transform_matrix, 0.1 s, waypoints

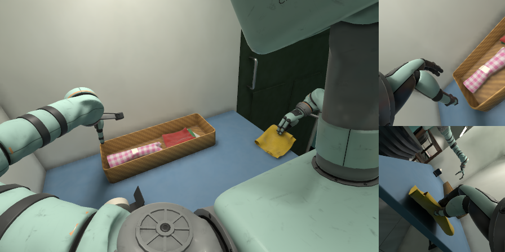R 462 -384 838, 13 44 -89, 0 90 44, 0, tips 12 32 106, 17 44 106, 5 42 107. L 611 301 1002, 17 9 -98, -99 0 -17, 68, tips 13 1 105, 18 -80 105, 3 -80 105. Base. Camera -21 227 1370, 77 -31 -56, -42 -91 -8
right matrix: -0.992 -0.001 0.128 0.462 0.056 0.898 0.437 -0.384 -0.116 0.441 -0.890 0.838; gripper: 0.000; thumb: 0.012 0.032 0.106; index: 0.017 0.044 0.106; middle: 0.005 0.042 0.107
left matrix: 0.020 -0.985 0.170 0.611 -0.996 -0.005 0.091 0.301 -0.089 -0.171 -0.981 1.002; gripper: 0.068; thumb: 0.013 0.001 0.105; index: 0.018 -0.080 0.105; middle: 0.003 -0.080 0.105
base: 0.000 0.000 0.000

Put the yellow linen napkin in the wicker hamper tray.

right matrix: -0.990 -0.005 0.139 0.463 0.049 0.923 0.383 -0.372 -0.130 0.386 -0.913 0.876; thumb: 0.015 0.058 0.095; index: 0.016 0.029 0.099; middle: 0.004 0.032 0.101
left matrix: 0.020 -0.985 0.170 0.612 -0.996 -0.005 0.090 0.301 -0.088 -0.171 -0.981 1.002; gripper: 0.069; thumb: 0.013 0.001 0.104; middle: 0.003 -0.080 0.106
